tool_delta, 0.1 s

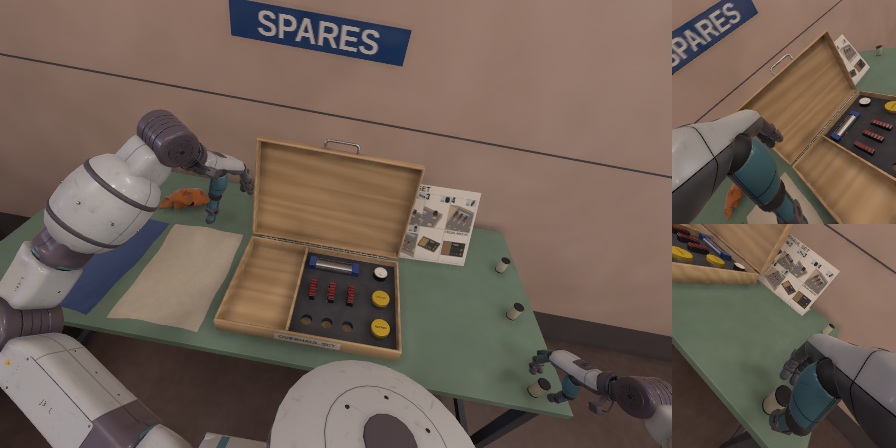R 716 860 363, 0 100 0, -16 0 99, 53, tips 21 21 154, 30 95 155, 6 95 154. L -203 547 646, 0 100 1, -44 1 -90, 119, tips 21 14 152, 30 -130 154, 6 -130 154. Base. Camera 928, 9 67 74, 99 -13 0

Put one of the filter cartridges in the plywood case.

R500500512500500500501t500500500i500500500m500500500 Lt500500500 B500500500
